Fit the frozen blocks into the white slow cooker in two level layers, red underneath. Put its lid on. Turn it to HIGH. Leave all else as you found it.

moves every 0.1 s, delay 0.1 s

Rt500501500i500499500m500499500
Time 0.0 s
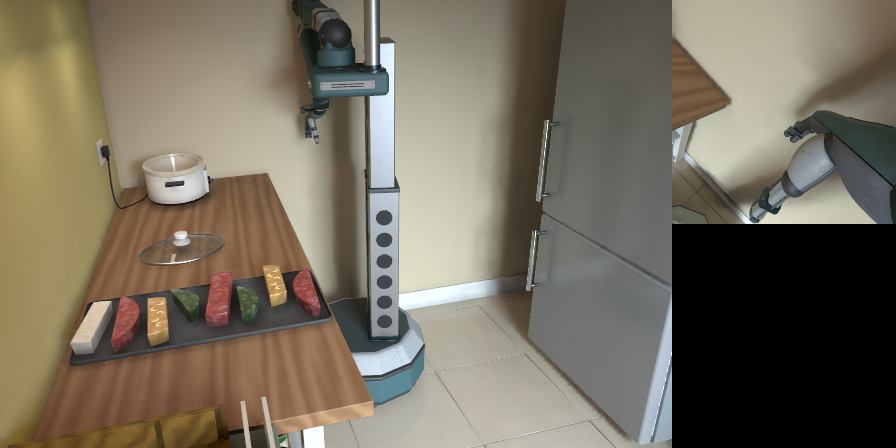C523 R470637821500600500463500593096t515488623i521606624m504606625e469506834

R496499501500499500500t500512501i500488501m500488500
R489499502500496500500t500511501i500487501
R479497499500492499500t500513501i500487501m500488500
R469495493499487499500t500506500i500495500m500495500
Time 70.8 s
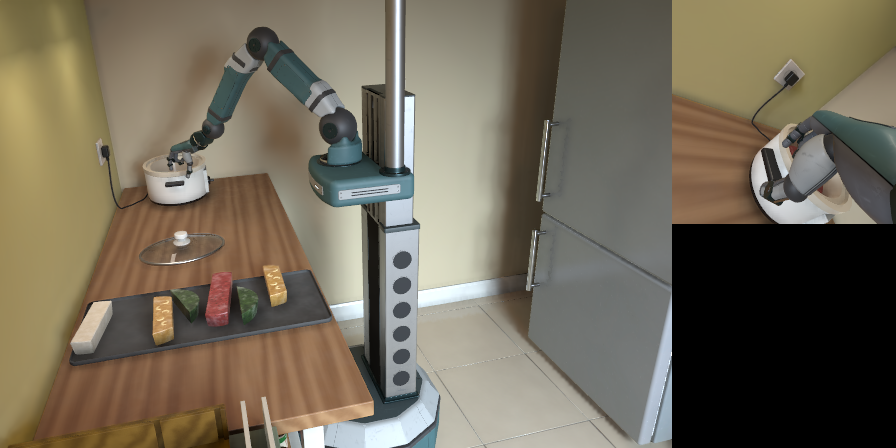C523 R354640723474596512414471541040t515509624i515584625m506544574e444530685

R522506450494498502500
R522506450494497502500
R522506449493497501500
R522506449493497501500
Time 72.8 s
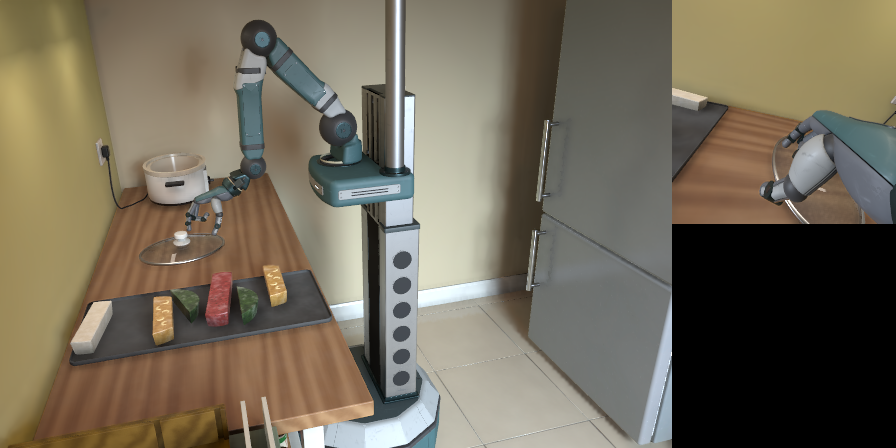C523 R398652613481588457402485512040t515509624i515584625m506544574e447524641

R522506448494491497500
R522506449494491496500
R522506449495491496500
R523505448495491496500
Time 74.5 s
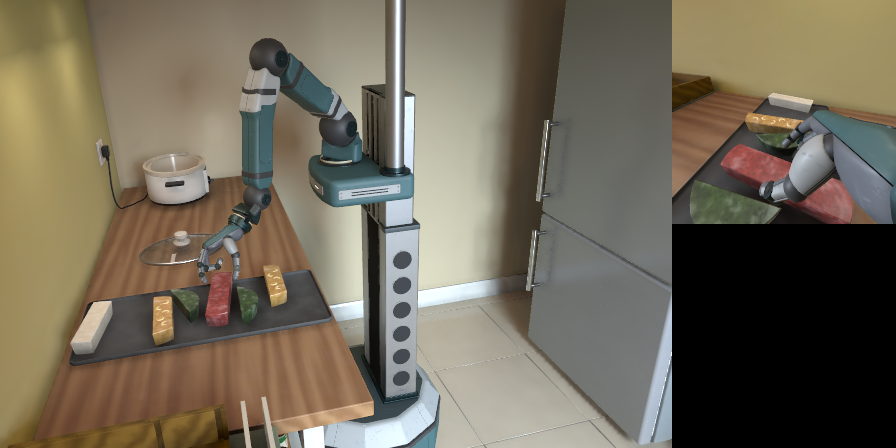C523 R422659553511578438402500483040t515509624i515584625m506544574e457534609

R498510500501502496500
R497516500502503495500
R496520500502503495500
R498518500501502496500
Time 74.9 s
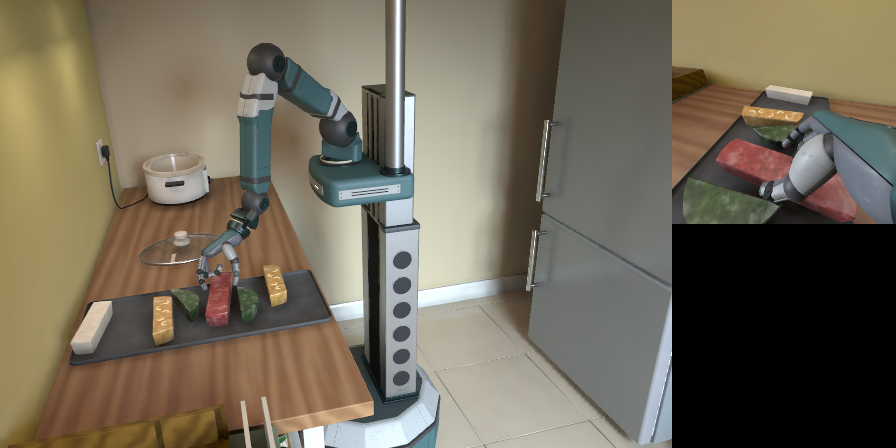C523 R421664553514578439401506486040t515509624i515584625m506544574e455537607

R499515501
R499512501
R499509500500500500500
hold
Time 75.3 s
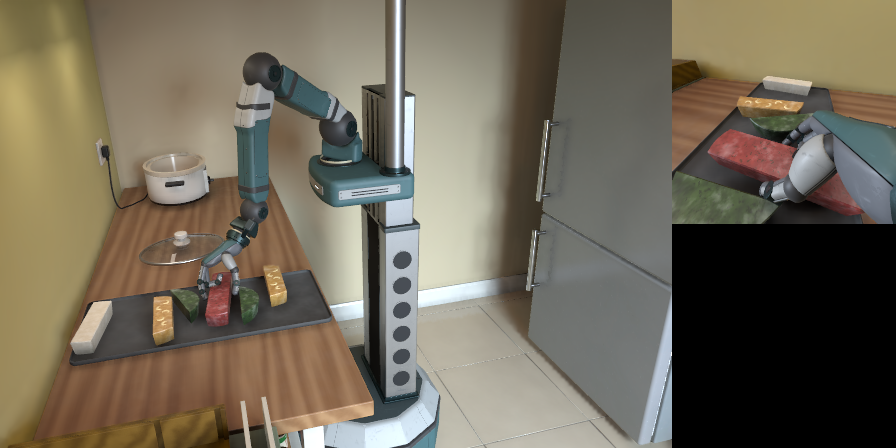C523 R421670553514578439401508487040t515509624i515584625m506543574e453542604

R501503501t500504500i500496500
Rt500506500i500495500
Ri500495500
Rt500504500i500495500
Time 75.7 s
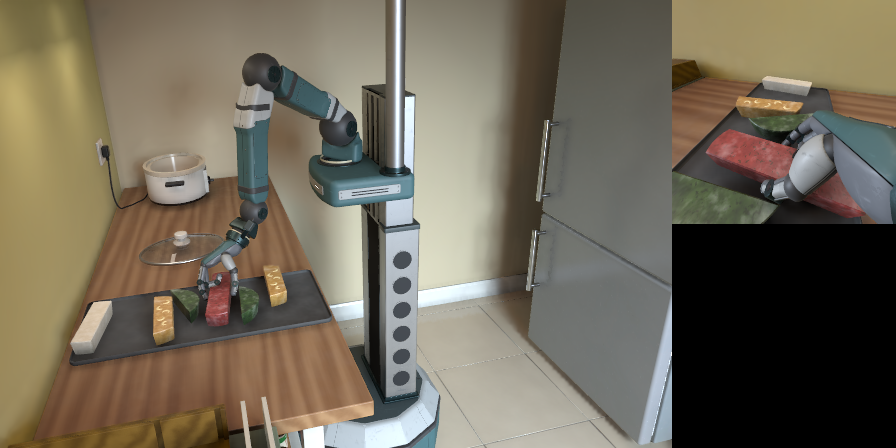C523 R420670553514579440401508487034t515513624i515581625m506543573e452543604

Rt500499500i500495500
Ri500495500
Rt501503500i501498500
Rt502517498i502485497m500500499
Rt502529494i503473493m500500497
Rt503534491i504468490
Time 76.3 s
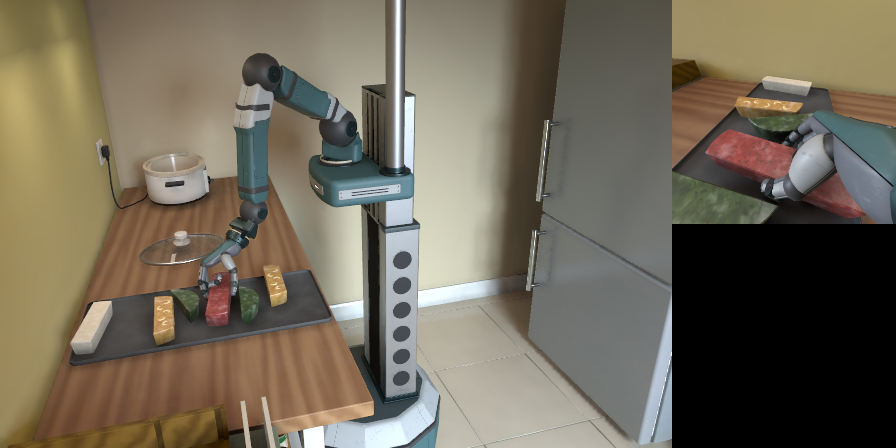C523 R420670553514579440401508487030t515514624i516575625m506544573e452543604

Rm500500497
Rt503536491i504468490m500500497
hold
Rm501500497
hold
Rm500500497
hold
Rt503536490m500500497
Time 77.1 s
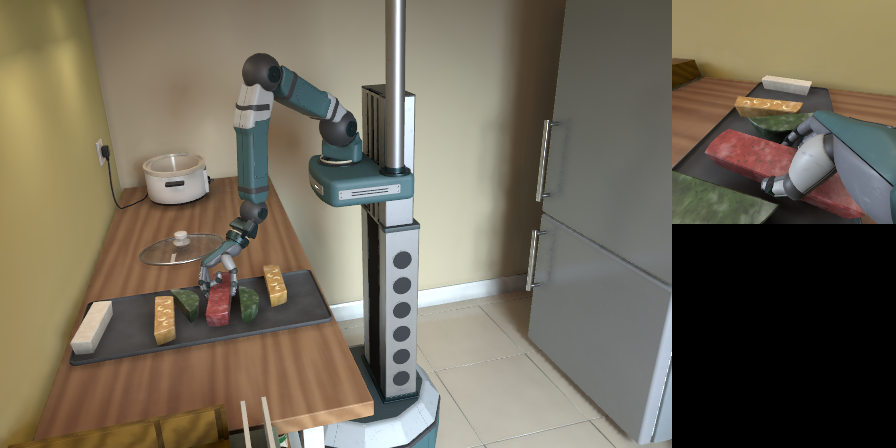C523 R420671553514579440401508487030t515515624i517574625m506545566e452543604

hold
R502497499
R502490499m500500498
R501476498
R501462500
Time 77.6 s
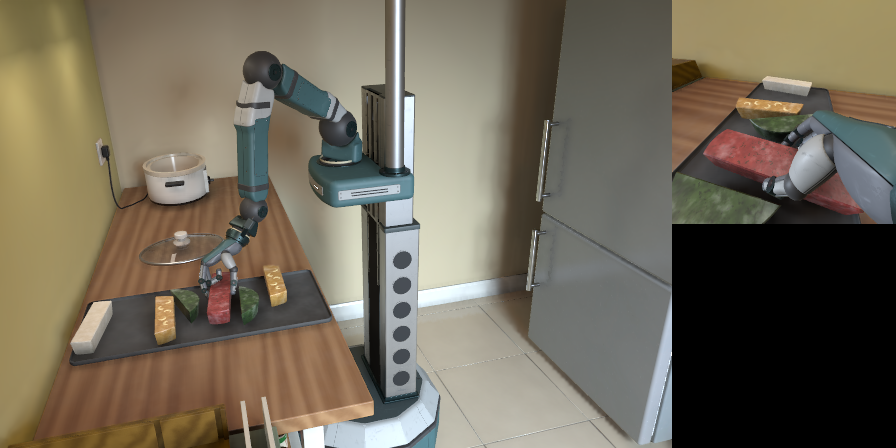C523 R421668553515579440401509487029t514516624i517575625m506545563e453541605

R497454507501500500500
R492454515503500501500
R485466528506501503500t506534491
R478480540509501504500
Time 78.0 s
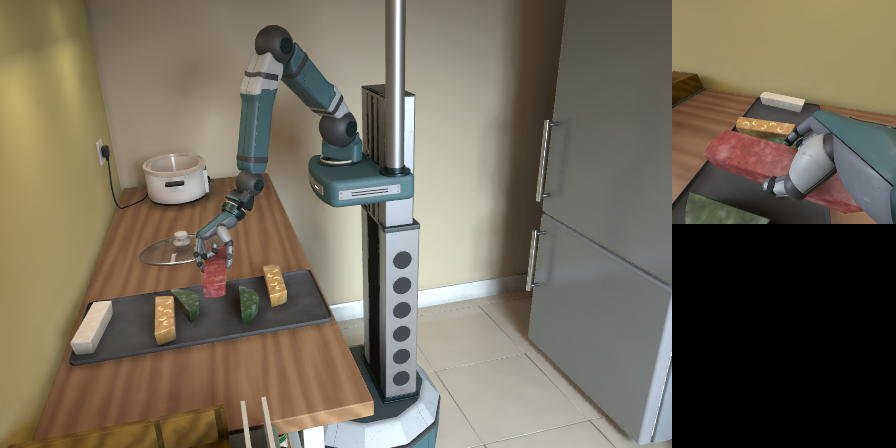C523 R418650558513581442401508488029t514516624i517575625m506545563e460527615

R474489546511501504500
R474492548511501503500
R475492549511502503500
R474492550511502502500
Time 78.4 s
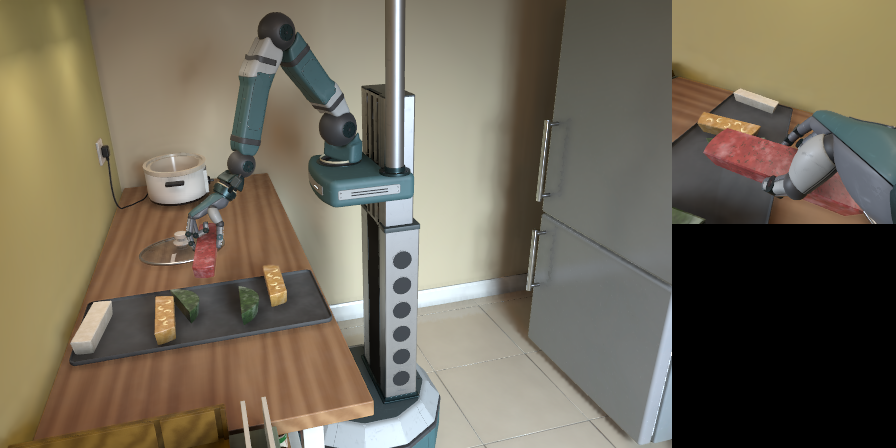C523 R409646578509589455401505491029t515515624i517575625m506545563e461519628

R475493551511502502500
R476493553510502502500
R477493553510503501500
R478493554509503501500t505535490
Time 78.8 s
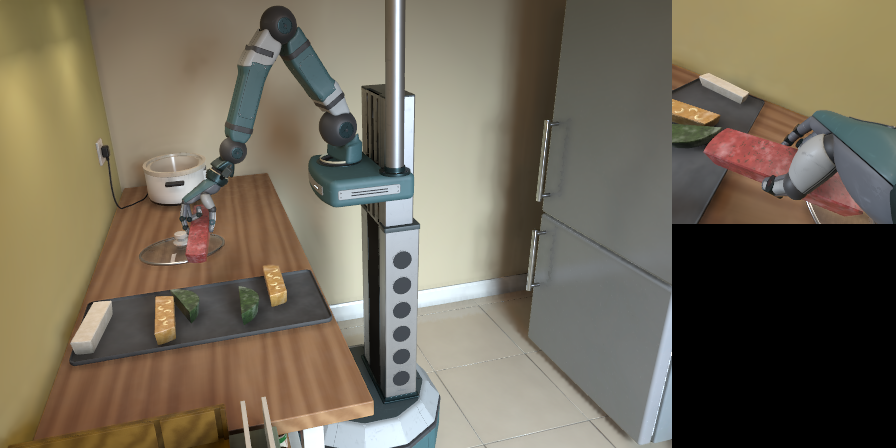C523 R400644600506595469400504495029t515515624i517575625m506545563e462516638

R480494555509503501500
R482494556509503500500
R484494556508504500500
R485494557507504500500
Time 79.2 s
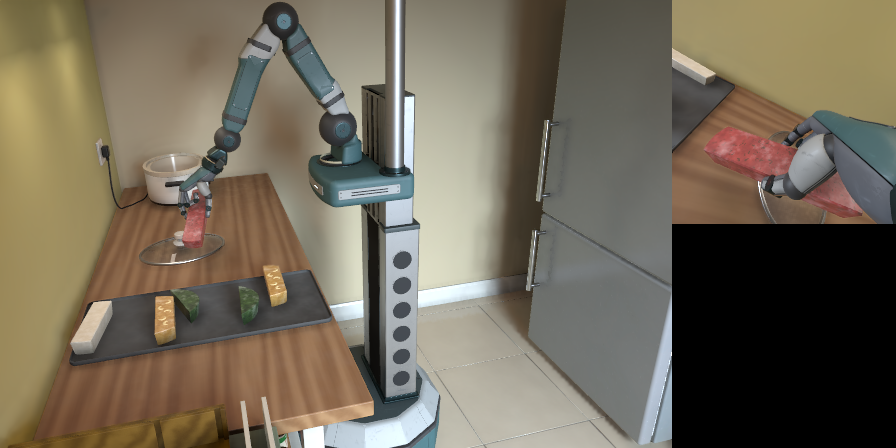C523 R393641622505598481400505500029t516516624i517575625m506545563e462514647

R487495558508504500500
R489496559508504500500
R493500558508504500500
R497504558508503500500
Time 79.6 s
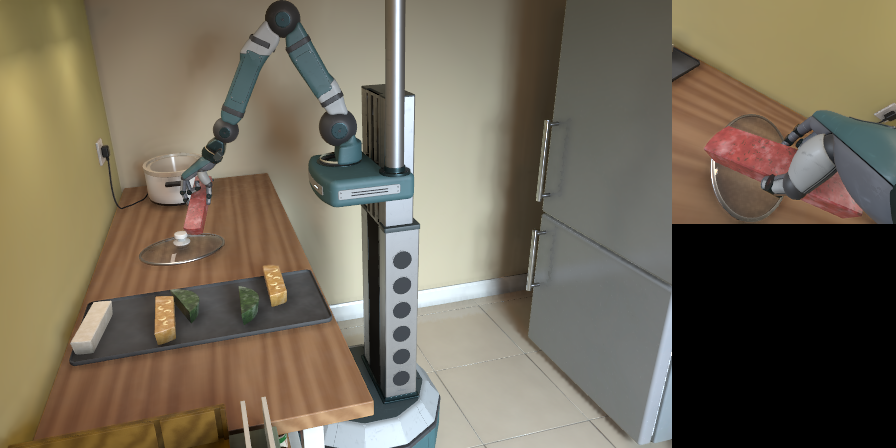C523 R389640646504599491400505506029t517516624i517575625m506545563e463512655

R502508557508503500500
R506511555508502500500
R509514551508502500500
R511515548507502500500
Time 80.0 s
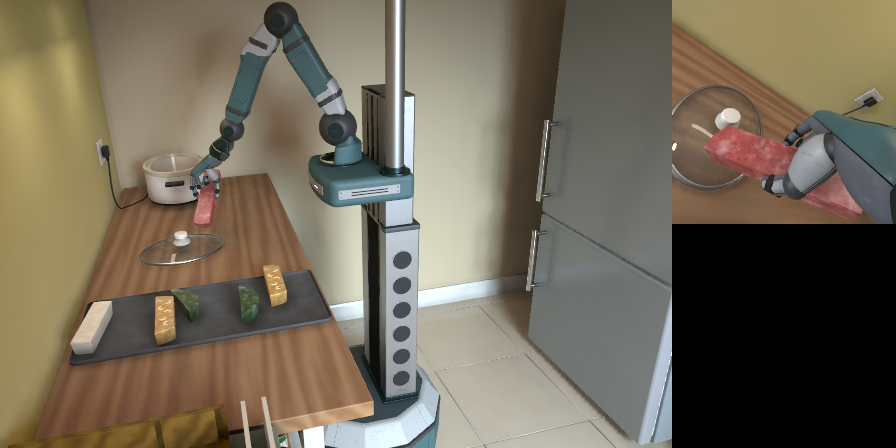C523 R391644669505600501401505510029t517516624i517575626m506545563e461513662

R512517546507501500500
R513517546508501499500
R514517545507501499500
R513517544507501499500
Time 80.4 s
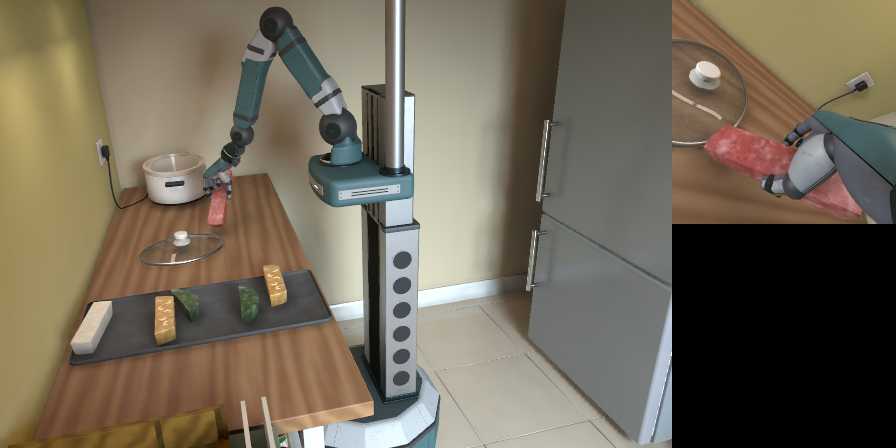C523 R397652688506599511401505513029t517516624i517575626m506545563e457517670

R511517539508499499500
R507518531509495500500
R505518524510493500500
R503517519510492500500
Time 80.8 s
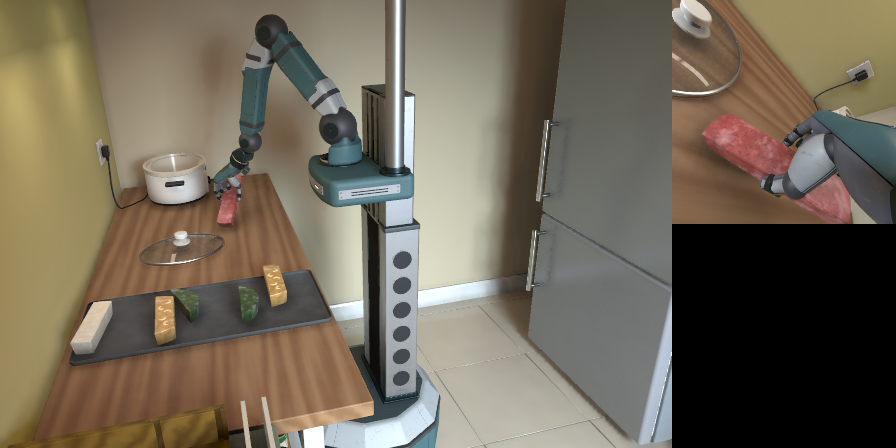C523 R401660702507597523401505510029t518516624i517575626m506545563e452522679

R502516517511491500500
R502516516511491500500
R502516515511491500500
R502516514511491500500
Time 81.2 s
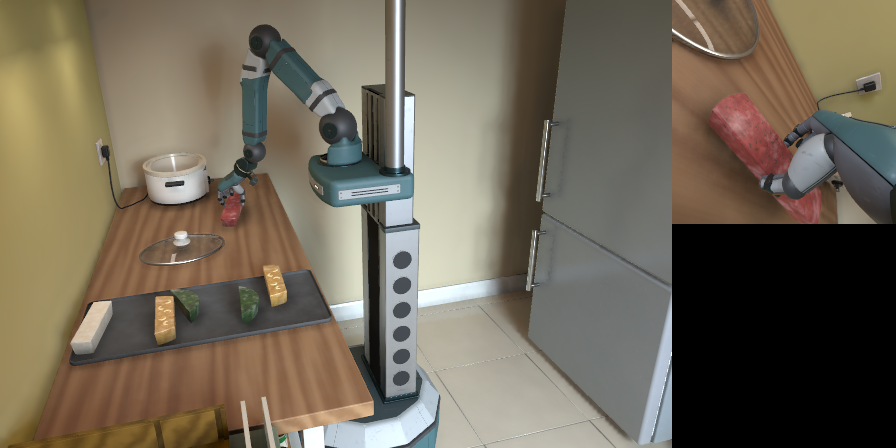C523 R402667709503592539400505497029t519516624i517575625m506545563e446529685

R501511512512491501500t500534491i502467489
R500505510514490502500
R499497508514490503500
R498490507512492502500
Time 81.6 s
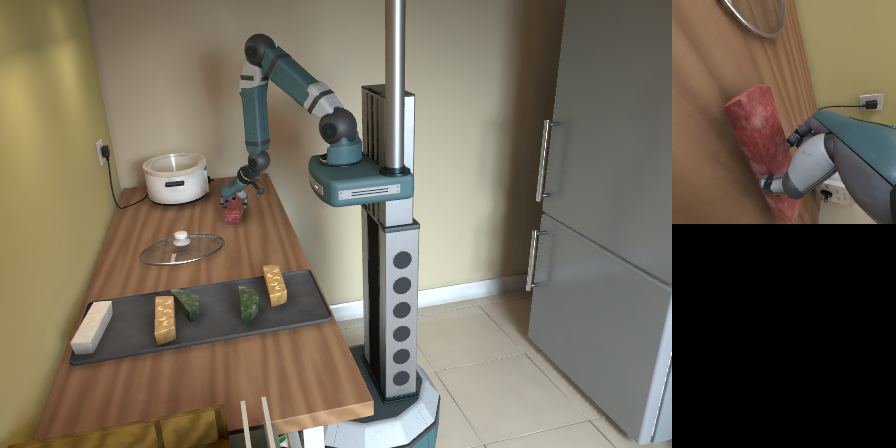C523 R402671715495583555401505484029t519516624i514575625m506545563e441535689

R497474505507495501500
R495457502t499534490
R494447501
R493444501t498534490
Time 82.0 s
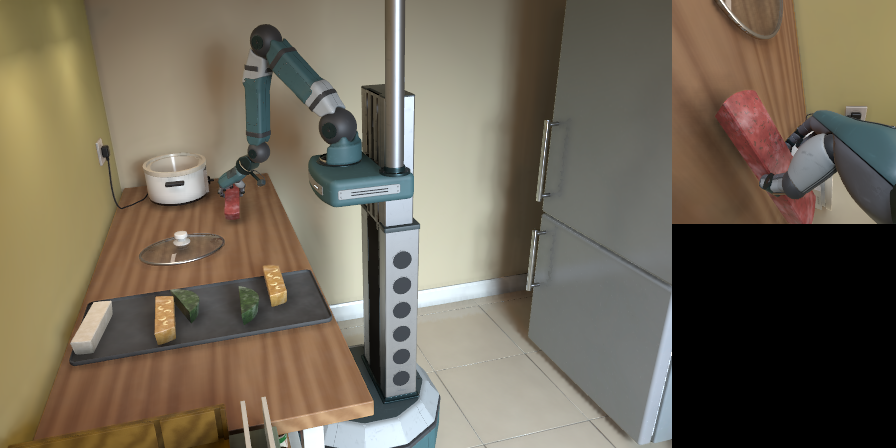C523 R400658717490578561403505478029t519516624i514575625m506545563e447529686

R491444502499500500500
R490444503t497534490i506467489
R483449509500500499500
R474456517500500498500
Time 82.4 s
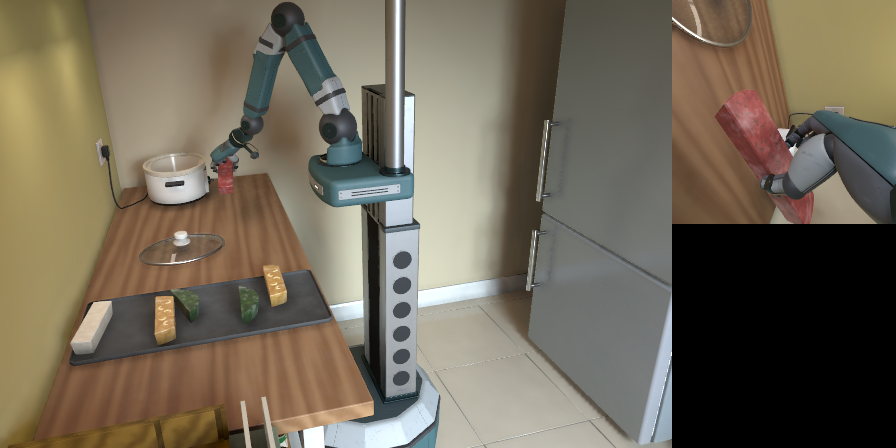C523 R395634718491579561403505478029t517516624i516575625m506545563e465514676

R464470525501500497500
R458484532501500496500
R456495535501500496500
R457500535502499497500
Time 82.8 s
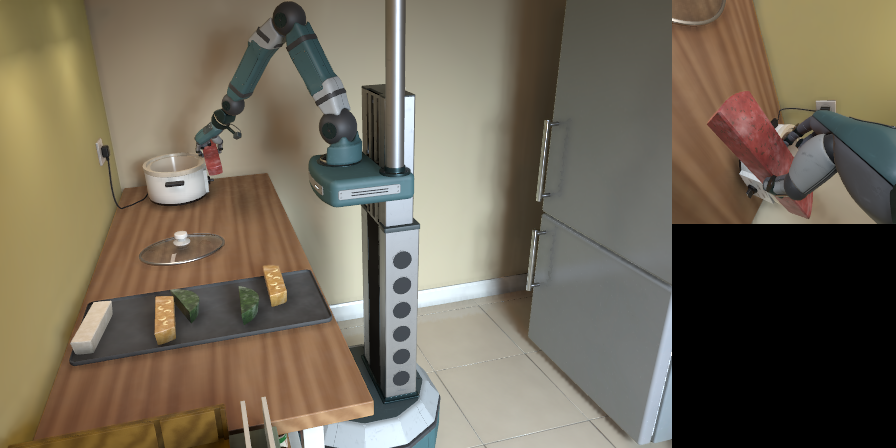C523 R382624728494579561403510477029t514516624i518575626m506545563e466513676

R457501535502499497500
R456501535502499497500
R456501535502499497500t503533491
R456501535502498497500
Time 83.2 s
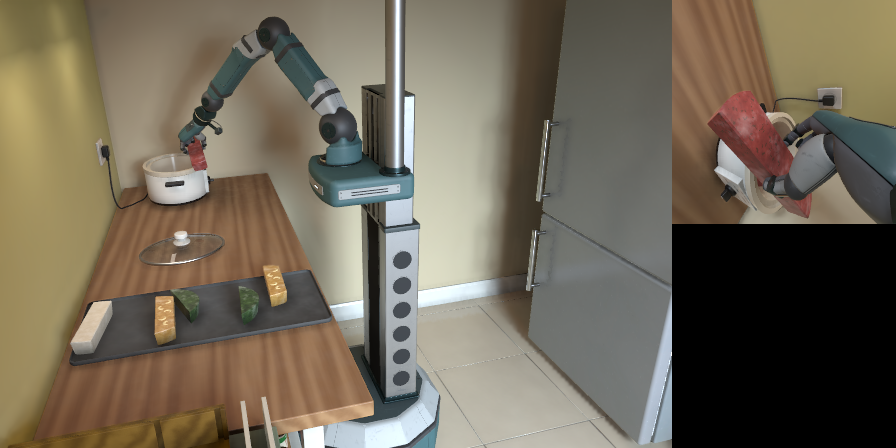C523 R362625746498578562404517476029t514516624i518575626m506545563e453523685

R456501534502498497500
R456501534501498497500t504533491
R459501533501498497500
R462501530501498498500
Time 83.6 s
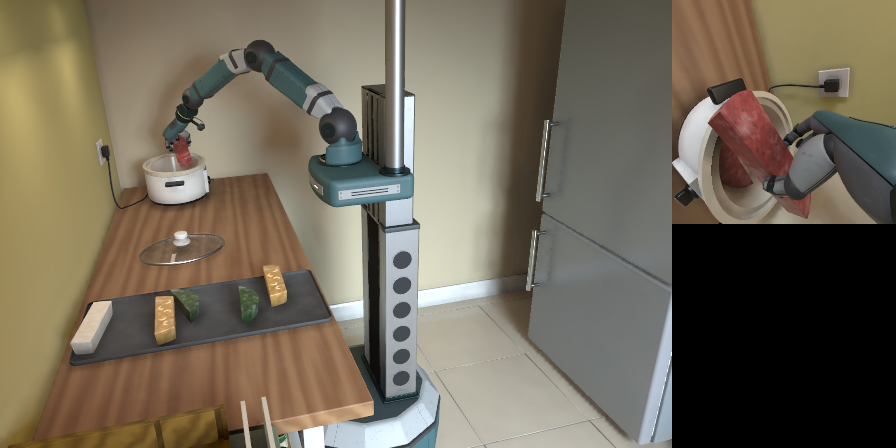C523 R344626762502578563406523474029t515516624i518575626m506545563e440540695

R472500522501499499500
R482499514501499499500
R491498507
Rt504534491
